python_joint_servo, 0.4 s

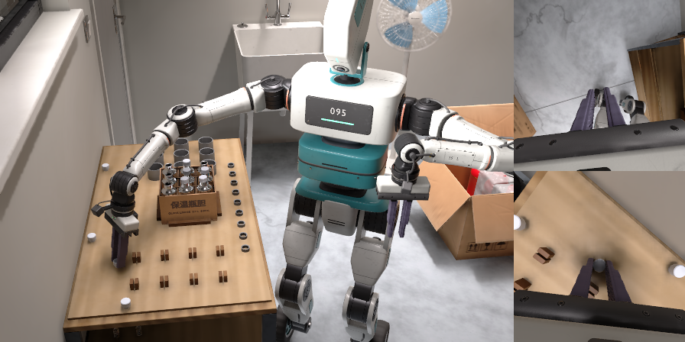R joints 74 51 -87 49 83 -66 30, 588 -527 32, 18 -10 -98, -49 -87 0, 25. L joints 90 60 -79 125 96 -99 86, 363 239 206, 0 0 -100, 36 -93 0, 20. Torso joints 348. Base. Camera 1655 373 1145, -79 -33 -51, -39 92 0
right.servo_j([1.295, 0.895, -1.522, 0.862, 1.442, -1.150, 0.516])
right.gripper.move(0.025)
left.servo_j([1.573, 1.049, -1.384, 2.182, 1.682, -1.723, 1.507])
left.gripper.move(0.020)
torso.move(0.348)
base.move(0.000, 0.000, 0.000)

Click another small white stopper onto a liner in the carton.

right.servo_j([1.343, 0.939, -1.509, 0.936, 1.426, -1.213, 0.541])
right.gripper.move(0.000)
left.servo_j([1.573, 1.049, -1.384, 2.183, 1.682, -1.723, 1.507])
